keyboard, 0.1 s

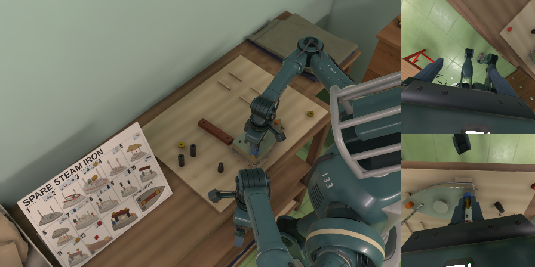R 191 1259 909, -1 100 1, -50 0 -87, 15. L 118 1095 542, 0 100 0, 30 0 95, 110. Base. Camera 1361, 0 79 61, 100 0 0

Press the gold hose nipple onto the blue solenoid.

R> r8 x15
